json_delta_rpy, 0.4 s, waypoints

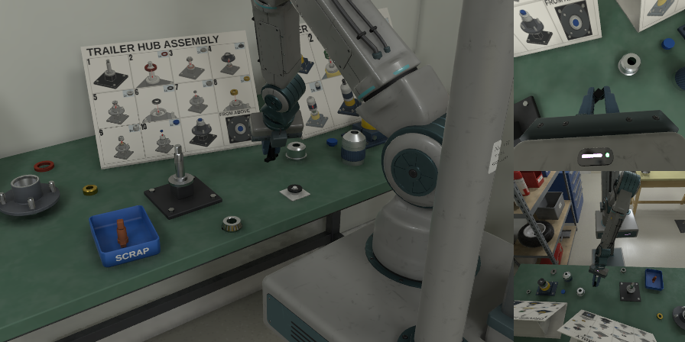R 590 -141 68, 50 -25 -83, -46 -89 -1, 17. Camera -346 613 648, 70 -53 -47, -61 -79 -2

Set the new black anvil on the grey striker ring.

{"arm": {"position": {"x": -8.7, "y": -83.5, "z": 93.0}, "rotation": {"roll": 0.3, "pitch": 0.4, "yaw": -6.1}, "grip": 0.00}}
